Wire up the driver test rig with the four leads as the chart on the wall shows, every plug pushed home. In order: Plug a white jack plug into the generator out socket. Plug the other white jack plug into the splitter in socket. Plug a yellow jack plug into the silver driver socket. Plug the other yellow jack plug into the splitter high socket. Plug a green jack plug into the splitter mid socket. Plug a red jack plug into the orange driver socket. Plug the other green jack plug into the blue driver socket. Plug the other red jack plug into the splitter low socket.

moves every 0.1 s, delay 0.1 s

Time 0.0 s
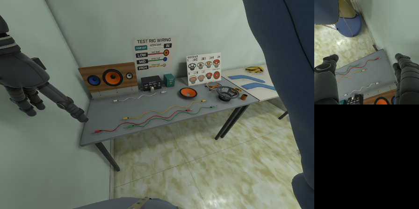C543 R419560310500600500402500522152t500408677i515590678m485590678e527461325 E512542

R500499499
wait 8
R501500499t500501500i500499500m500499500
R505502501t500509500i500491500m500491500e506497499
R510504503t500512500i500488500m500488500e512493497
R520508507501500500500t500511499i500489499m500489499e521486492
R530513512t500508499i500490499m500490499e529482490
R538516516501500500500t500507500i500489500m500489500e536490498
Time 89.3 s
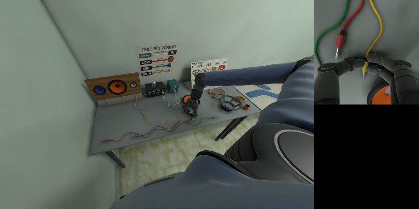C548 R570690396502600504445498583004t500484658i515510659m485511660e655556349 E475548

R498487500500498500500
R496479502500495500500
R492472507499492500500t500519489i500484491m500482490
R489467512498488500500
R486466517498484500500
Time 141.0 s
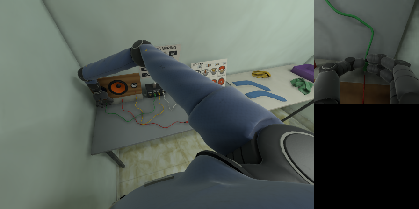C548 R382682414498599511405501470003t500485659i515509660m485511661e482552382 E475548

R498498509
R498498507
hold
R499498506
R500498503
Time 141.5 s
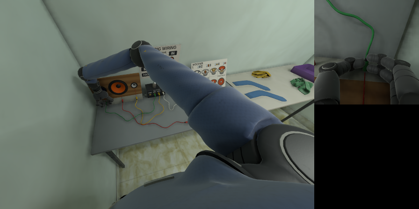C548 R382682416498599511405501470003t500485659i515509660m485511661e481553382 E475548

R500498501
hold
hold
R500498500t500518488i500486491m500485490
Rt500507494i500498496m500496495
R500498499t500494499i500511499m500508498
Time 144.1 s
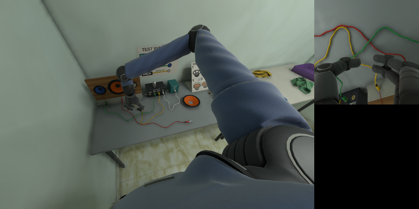C548 R459671392501599512405497531028t500474659i515525660m485524660e555542398 E475548

R555501489499515499500e548503497
R555501488500515499500e547501494
R554500488500515500500e548500492
R554502488500515500500
R554498489500515500500
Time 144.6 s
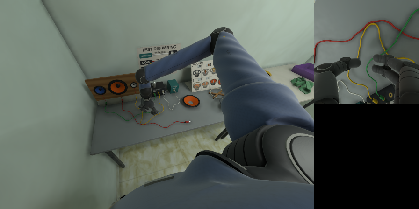C548 R488673386504599512417496556028t500474659i515525660m485524660e581544395 E475548

R555502488500515500500
R554500489500515500500e554502482
R554500489500515499500
R554499488500515499500
R554500488500515499500
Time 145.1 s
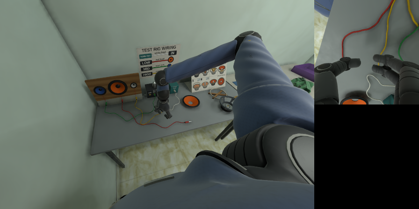C548 R517674381506599511436496577028t500474659i515525660m485524660e609546385 E475548

R554500489500516500500e555505470
R553501489501515500500e552503468
R552502489501515500500e553504464
R549507490500514499500
R543510491500513499500
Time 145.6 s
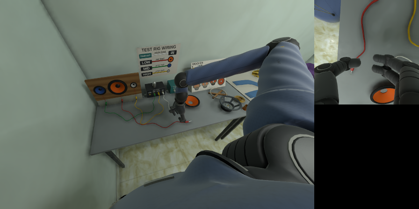C548 R548677375509599509462495592028t500474659i515525660m485524660e636548368 E475548

R534516492500512499500
R526516494501510500500
R516513496501506500500
R510508497500504500500
R504503498
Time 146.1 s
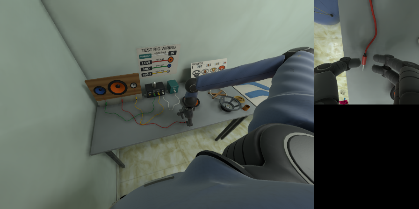C548 R558684373510599508474495596028t500474659i515525660m485524660e646552359 E475548

hold
R499499499
hold
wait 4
R499497499
hold
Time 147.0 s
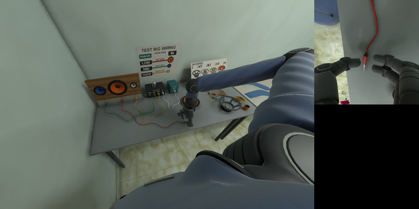C548 R558684373510599508475495597028t500474659i515525660m485524660e646553359 E475548

hold
hold
R499502498501499500500
R500506498
R500509497500499499500
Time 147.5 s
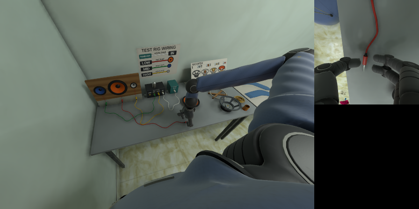C548 R558685373510599509474494596028t500474659i515525660m485524660e646553359 E475548

R500510498500499499500
R500511498501499500500e500503500
R500510498e501501499
R500506498e502502498
R499504499
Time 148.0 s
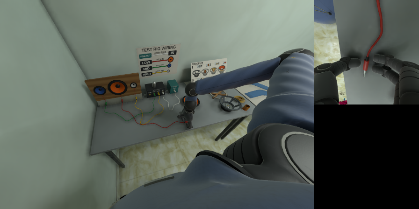C548 R559691372510599509472494596028t500475658i515525660m485524660e645554360 E475548

R499503499500500500500
Ri500500501
Rt500499502
hold
Rt500502502i500497501m500496500
Rt500503501i500496501m500495500
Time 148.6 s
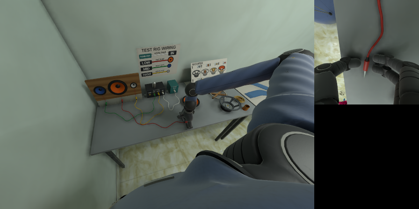C548 R559691373510599509472494596027t500475657i515524659m485524660e645554361 E475548

Rt500504501
Ri500496501m500495500
Rt500502501i500496501m500495500
R500502499t500502501i500496501m500495500
Rt500503501i500496501m500495500
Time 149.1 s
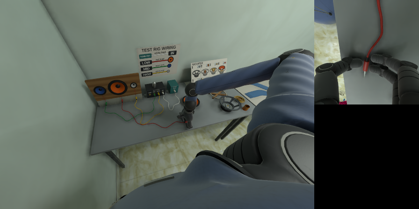C548 R558691373510599509472494596016t500479657i515518659m485516660e645554361 E475548

Rt500503501i500496501m500495500
Rt500503501i500496501m500495500
Rt500503501i500496501m500495500
Rt500498501i500496501m500501500
R500503499i500496501
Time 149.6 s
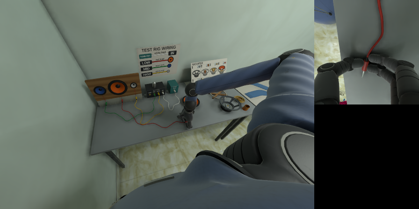C548 R558691373510599509472494596009t500482658i515513659m485512660e645554361 E475548

Rt500502499i500499500m500497498
R500502498t500510496i500494497m500490495
Rt500517491i500489494m500485492
Rt500518490i500487493m500484491
R500502499
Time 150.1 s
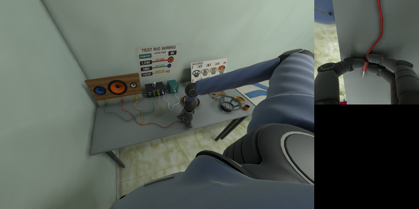C548 R558691373510599509472494596005t500484657i515511658m485511659e645554361 E475548

hold
hold
Rt500517490i500487494m500483491
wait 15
R500497499
R500495499
R498488501500499500500
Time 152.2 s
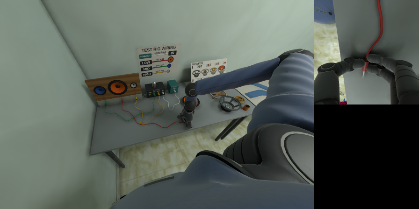C548 R559690373510599509472494596004t500484657i515511659m485510660e645554360 E475548

R495480504500496501500t500519489i500487492
R491471510499492501500
R486465517498489502500
R481461525497485502500e498485502
R478460529496483502500e495482505
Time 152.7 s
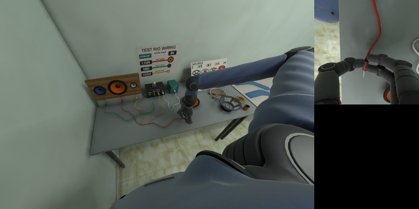C548 R554678379506599508460495592004t500484658i515511659m485511660e646549359 E475548

R476460530496481502500e491484508
R476461530496481502500e488485510
R474465529496481502500e485485513
R472472527497481501500i500486492m500482490e478486518
R468483524498481501500e473490521
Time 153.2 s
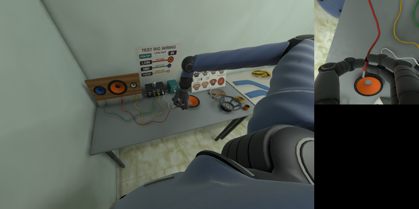C548 R540657396500600501429500570004t500484658i515510659m485511660e637540366 E475548

R464490521499481500500e468492524
R462497520500481500500e464494525
R461500519501481500500
R462501518501480500500
R462501518501480500500
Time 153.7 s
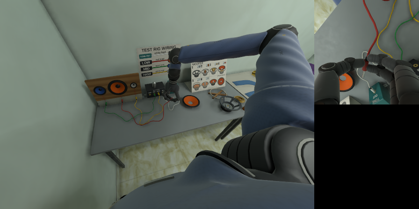C548 R522656406500600500410500544004t500484658i515510659m485511660e618536379 E475548

R462501518501481500500
R463502517501481500500e461496518
R466505516501482498500
R470509515501482495500
R474514512502483492500
